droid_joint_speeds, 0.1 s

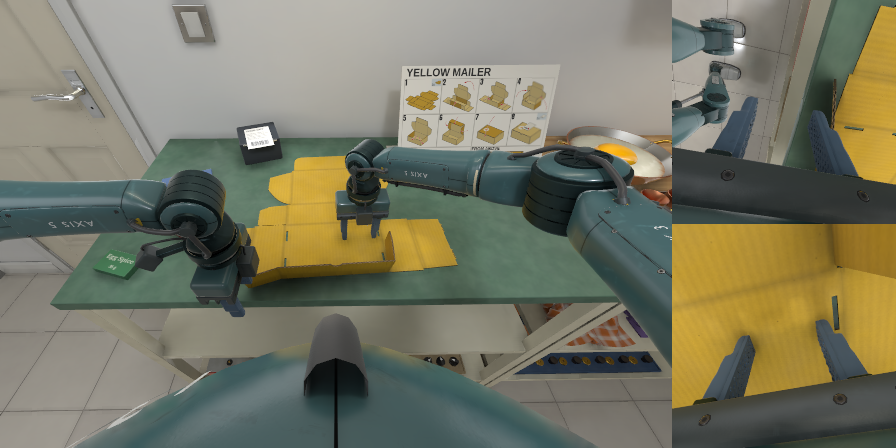R joints 79 12 -101 63 -94 73 -131, 537 -56 15, 0 0 -100, 8 -100 0, 60. L joints 83 49 -97 129 -101 83 -9, 331 160 97, 0 0 -100, 100 0 0, 50. Torso joints 457. Base. Head 0 48. Camera 104 0 523, 67 0 -74, 0 -100 0

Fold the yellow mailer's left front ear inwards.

[0.01, 0.01, 0.00, 0.02, 0.00, 0.01, 0.01, 0.45, -0.24, -0.05, -0.20, -0.14, -0.35, -0.22, -0.01, 0.55, -0.005, 0.000, 0.000, 0.00, 0.00, 0.00]
